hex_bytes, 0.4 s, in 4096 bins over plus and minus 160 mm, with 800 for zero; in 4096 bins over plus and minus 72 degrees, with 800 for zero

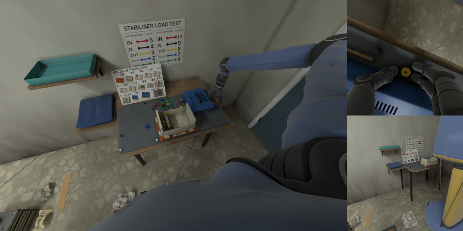R 351 768 732, 0 100 0, 60 0 -80, 34, tips 0 -29 177, 15 28 178, -15 27 178. Base. Head -17 53. Camera 1583, 0 80 60, 100 0 0

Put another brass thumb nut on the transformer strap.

7FF806800800800800D6B8008507FF8007BF7FF8007BF801800800800800800
